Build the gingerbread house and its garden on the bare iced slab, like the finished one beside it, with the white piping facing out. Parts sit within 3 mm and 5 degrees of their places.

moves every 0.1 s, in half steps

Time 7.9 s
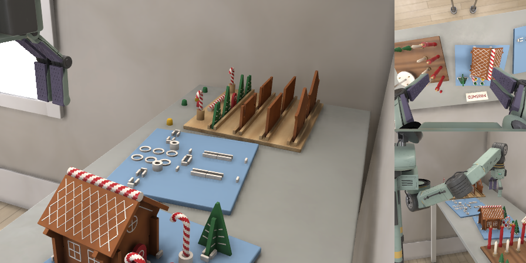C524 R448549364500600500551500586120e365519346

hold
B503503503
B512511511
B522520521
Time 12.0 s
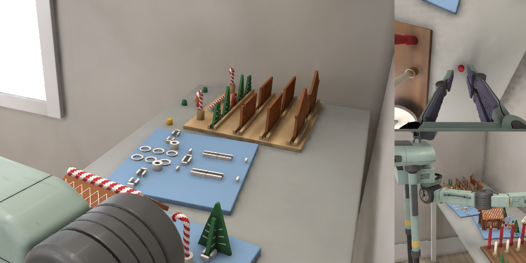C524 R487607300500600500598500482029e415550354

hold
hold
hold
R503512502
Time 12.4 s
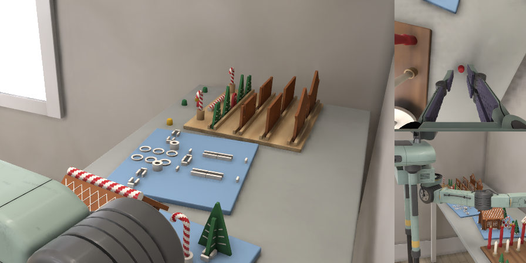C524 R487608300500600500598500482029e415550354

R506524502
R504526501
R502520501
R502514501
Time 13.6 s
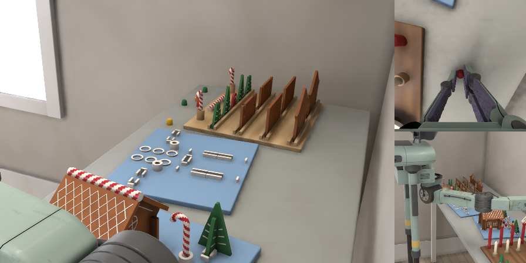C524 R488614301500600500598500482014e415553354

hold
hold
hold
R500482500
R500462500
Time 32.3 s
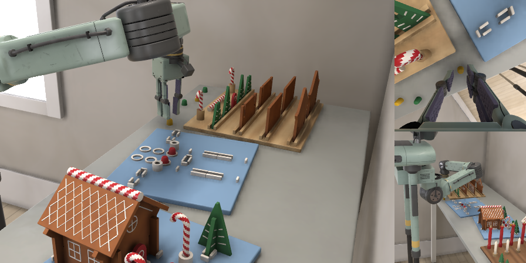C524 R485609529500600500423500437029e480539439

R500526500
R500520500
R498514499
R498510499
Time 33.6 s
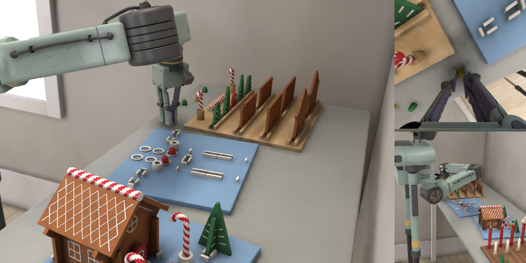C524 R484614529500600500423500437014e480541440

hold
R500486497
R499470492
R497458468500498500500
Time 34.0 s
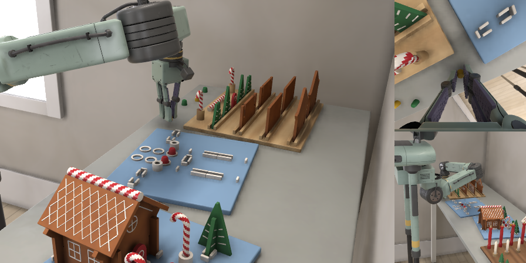C524 R484609528500600500423500436013e480539438

R494456442e491480440
R491466420500498500500e487484422
R490478406e480486408
R489488403499496502500e476490408
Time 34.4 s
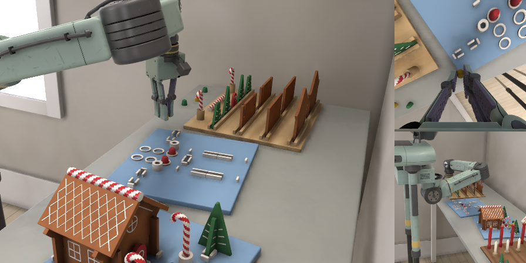C524 R482603509500600501424501435013e477535422

R489492403e470492405
R489494400499496502500e464496406
R487494399e457500406
R489494400499498502500e451502409
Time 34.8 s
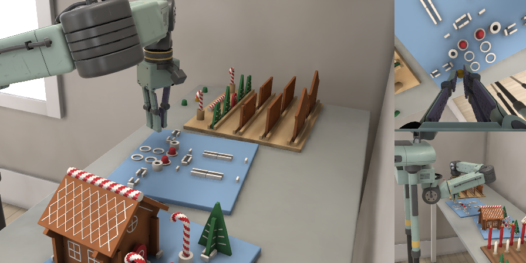C524 R479601487500600501425500433013e468534400

R489498403497498500500e448504414
R491510417498498499500
R493522434500498500500
R495526461
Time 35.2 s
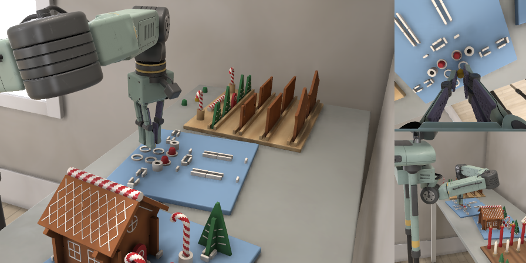C524 R478603472501600501426501432013e457536383

R498526483
R501520496
R501512498
R502506501
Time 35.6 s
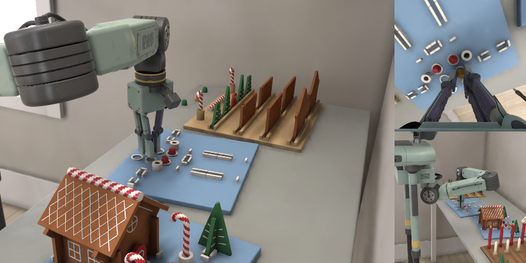C524 R477608469500600500426500432013e456538382

hold
R500502500
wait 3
R500502500
R500506500499500502500
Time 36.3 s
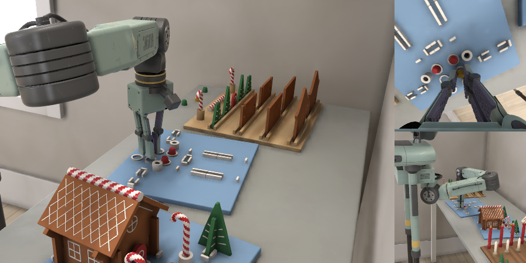C524 R478608470500600500426500432013e457538382

R500510500
R500510500
R500506500
R500504500
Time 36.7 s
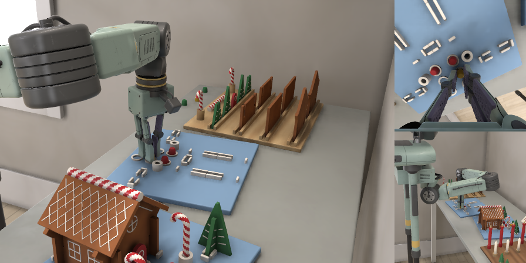C524 R477610469499600500426499432013e457539382

R500504500
R500504500
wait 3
R500500500500500500510
hold
hold
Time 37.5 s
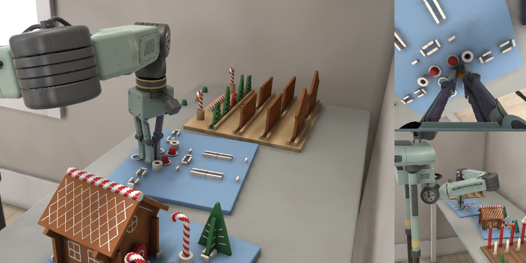C524 R477611470500600500426499432013e457539382

hold
hold
hold
hold
hold
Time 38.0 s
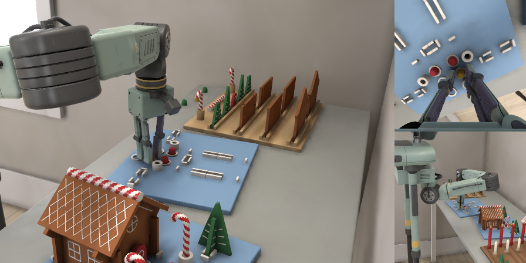C524 R477611470500600500426499432024e457539382

hold
hold
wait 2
R500484500500500500505
R500468503
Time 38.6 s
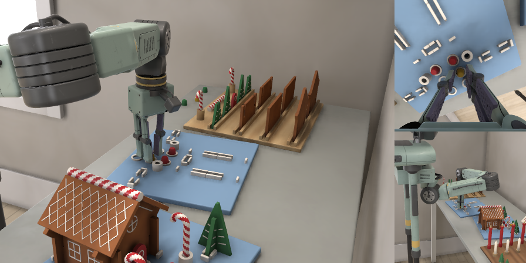C524 R478609470500600500426499432026e457539382

R502454517
R505450536
R509460563
R514472587
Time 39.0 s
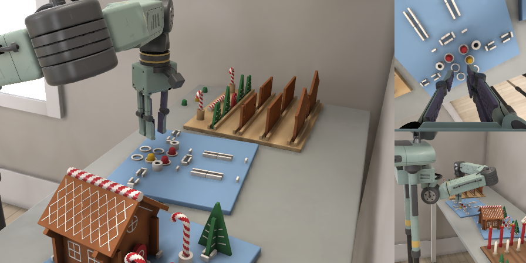C524 R479599480500600500426499432029e461533389

R516486601500502500500e556494591
R516496601
R517498602501502498500
R516498603501502498500
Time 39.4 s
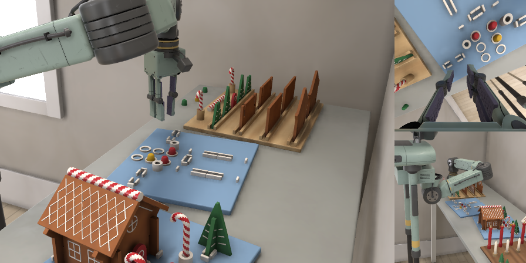C524 R483598503500600499425499433029e472532411

R514500602
R516500601501502498500
R519500603
R517500602501502498500
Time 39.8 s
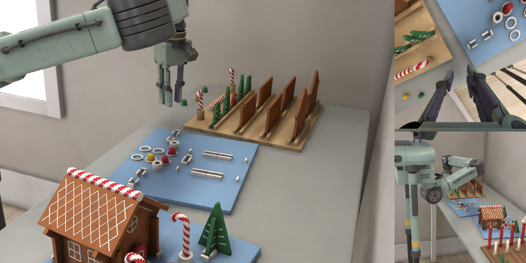C524 R486597525500600499425499434029e478532433

R516500603
R517500602501502498500e501520600
R519500603
R517504602501502498500
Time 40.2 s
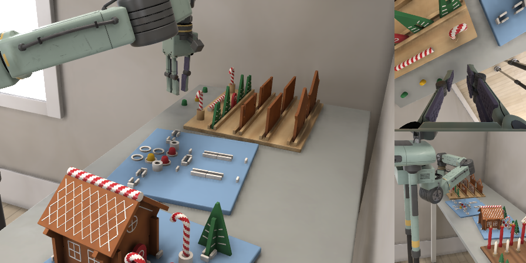C524 R490597548499600499424499435029e478536456

R516510601
R516520596501502498500
R513532571
R510540546
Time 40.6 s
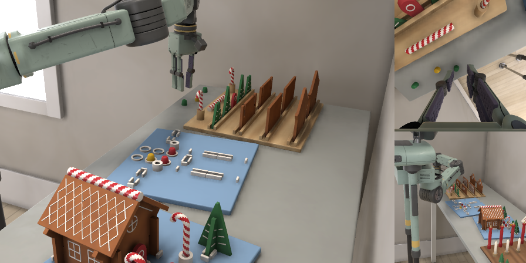C524 R493602566499600499423499436029e473541478

R507536523
R504526508
R502514501
R500508500
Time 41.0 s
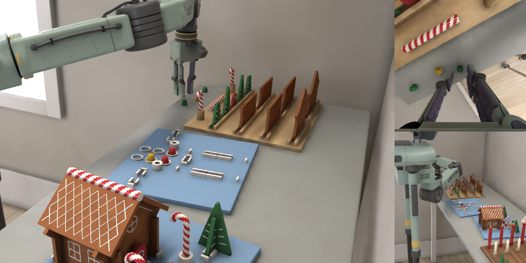C524 R493607568500600499423500436029e472545481

hold
R500502500
hold
hold
R501514498
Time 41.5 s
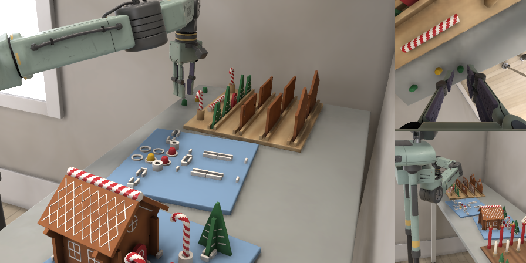C524 R493607568500600500423500436029e472545481

R501526498
R500526500
R500520500
R500514500
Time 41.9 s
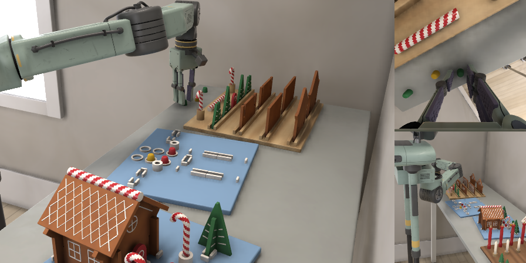C524 R493613568500600500423500436029e472547481

R500510500
hold
hold
R500500500502500501483
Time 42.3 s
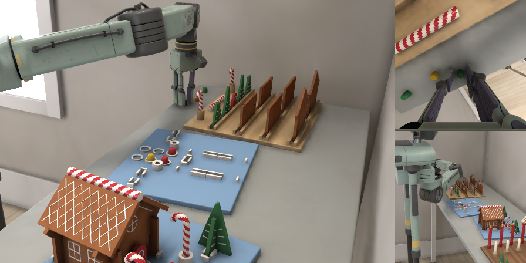C524 R493614568500600500423500436029e473548481

hold
hold
hold
hold
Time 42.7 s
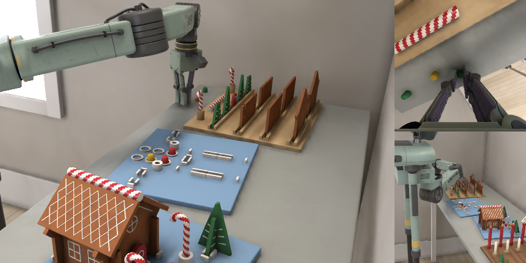C524 R493614568500600500423500436014e473548480

hold
hold
hold
R498484496
R497468488
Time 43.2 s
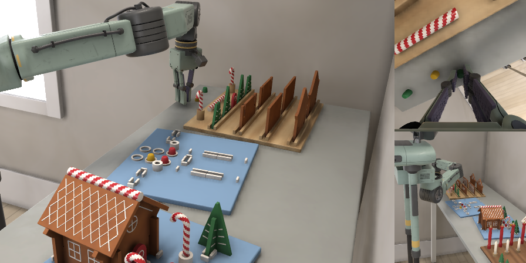C524 R493612568499600500423500436014e473547480

R493456464
R487454439
R481464417
R476478403500498500500
